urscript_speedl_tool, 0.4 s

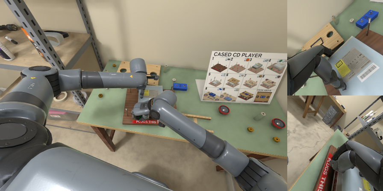R -17 618 315, -1 99 11, -99 -3 16, 3, tips 25 41 121, 25 59 124, 6 61 124, -14 43 56. L -3 604 490, -5 96 -28, -15 -29 -95, 96, tips 17 10 122, 28 -98 125, 6 -107 125, -13 -40 67. Base. Camera 1494, 0 80 60, 100 0 0

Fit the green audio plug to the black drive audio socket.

speedl(in_tool([0.011, 0.008, -0.004, 0.00, 0.00, 0.00]), a=5) # right
rq_move(255) # right
set_thumb([0.000, 0.000, 0.000]) # right
set_index([0.003, 0.003, 0.001]) # right
set_middle([0.000, 0.005, 0.002]) # right
set_ring([0.000, 0.000, 0.000]) # right
speedl(in_tool([0.000, 0.003, 0.000, 0.00, 0.00, 0.00]), a=5) # left
rq_move(38) # left
set_thumb([0.000, 0.000, 0.000]) # left
set_index([0.000, 0.000, 0.000]) # left
set_middle([0.000, 0.000, 0.000]) # left
set_ring([0.000, 0.000, 0.000]) # left
set_base([0.000, 0.000, 0.000])
